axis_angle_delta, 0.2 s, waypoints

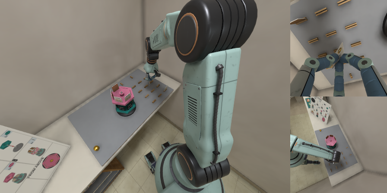R 486 -97 1003, 6 1 -100, 50 86 4, 0, tips 0 -8 147, 7 5 146, -6 5 146. Base. Camera 39 176 1498, 52 -27 -81, -46 -89 0

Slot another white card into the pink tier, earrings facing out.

position: -1.5 14.8 7.9; rotation: -0.06 0.03 1.00 61.0; gripper: 0.0; thumb: 0.0 0.7 -0.3; index: -0.7 -0.5 -0.4; middle: 0.6 -0.5 -0.4
base: 0.0 0.0 0.0
